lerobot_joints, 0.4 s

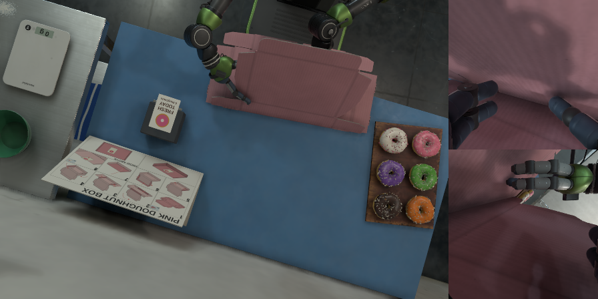R joints 18 1 85 60 -69 -148, 514 -132 109, 7 99 -15, -79 14 59, 126, tips 0 -73 146, 12 74 146, -12 74 147. L joints -42 -11 96 -50 -66 -27, 481 -4 26, 70 -40 -60, 30 92 -26, 52, tips 0 35 145, 12 -34 146, -12 -34 146. Torso joints 679. Base. Camera 792 -157 1377, -3 -1 -100, -28 96 0
{"right_j1.pos": 18.4, "right_j2.pos": 1.1, "right_j3.pos": 84.7, "right_j4.pos": 59.6, "right_j5.pos": -69.0, "right_j6.pos": -148.2, "right_grip.pos": 100, "right_thumb_x.pos": 0.0, "right_thumb_y.pos": -72.5, "right_thumb_z.pos": 146.4, "right_index_x.pos": 11.5, "right_index_y.pos": 74.3, "right_index_z.pos": 146.5, "right_middle_x.pos": -11.5, "right_middle_y.pos": 73.6, "right_middle_z.pos": 146.6, "left_j1.pos": -41.9, "left_j2.pos": -11.4, "left_j3.pos": 96.2, "left_j4.pos": -50.0, "left_j5.pos": -66.0, "left_j6.pos": -26.8, "left_grip.pos": 41, "left_thumb_x.pos": 0.0, "left_thumb_y.pos": 35.3, "left_thumb_z.pos": 145.4, "left_index_x.pos": 11.5, "left_index_y.pos": -33.9, "left_index_z.pos": 146.4, "left_middle_x.pos": -11.5, "left_middle_y.pos": -33.9, "left_middle_z.pos": 146.4, "t1.pos": 678.7, "forward.pos": 0.0, "left.pos": 0.0, "turn_left.pos": 0.0}

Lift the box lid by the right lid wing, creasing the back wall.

{"right_j1.pos": 17.5, "right_j2.pos": 5.2, "right_j3.pos": 81.4, "right_j4.pos": 56.0, "right_j5.pos": -73.2, "right_j6.pos": -141.4, "right_grip.pos": 94, "right_thumb_x.pos": 0.0, "right_thumb_y.pos": -68.6, "right_thumb_z.pos": 148.3, "right_index_x.pos": 11.5, "right_index_y.pos": 68.4, "right_index_z.pos": 148.5, "right_middle_x.pos": -11.5, "right_middle_y.pos": 68.6, "right_middle_z.pos": 148.6, "left_j1.pos": -40.7, "left_j2.pos": -11.1, "left_j3.pos": 94.8, "left_j4.pos": -48.0, "left_j5.pos": -64.6, "left_j6.pos": -27.5, "left_grip.pos": 52, "left_thumb_x.pos": 0.0, "left_thumb_y.pos": 47.6, "left_thumb_z.pos": 146.6, "left_index_x.pos": 11.5, "left_index_y.pos": -34.2, "left_index_z.pos": 146.4, "left_middle_x.pos": -11.5, "left_middle_y.pos": -34.2, "left_middle_z.pos": 146.4, "t1.pos": 677.7, "forward.pos": 0.2, "left.pos": 0.1, "turn_left.pos": 0.0}
